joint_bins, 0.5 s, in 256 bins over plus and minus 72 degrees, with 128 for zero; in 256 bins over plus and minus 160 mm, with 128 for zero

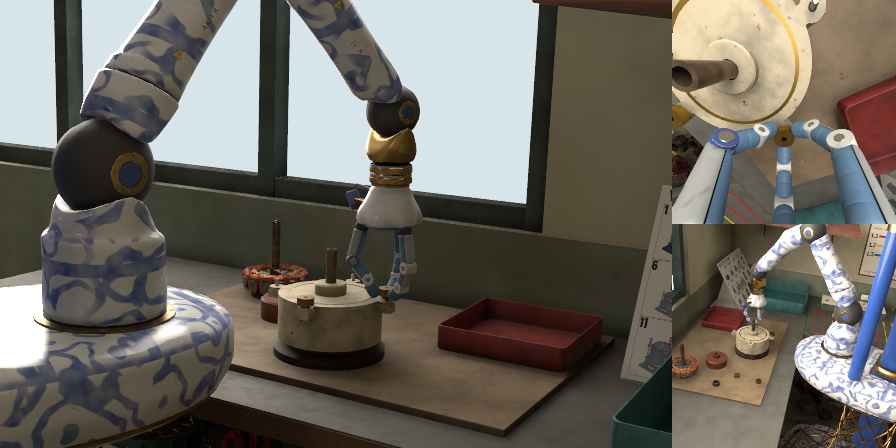R joints -8 29 -8 111 6 40 31, 491 8 120, 0 -1 -100, 83 -56 1, 18, tips 0 -17 146, 15 9 146, -15 9 146. Torso joints 557. Base. Camera -406 -1039 473, 60 78 -19, 80 -60 3

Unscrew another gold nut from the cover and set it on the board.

150 128 154 128 109 128 36 7 128 128 128 128 128 128 128 128 128 128 128 128 128
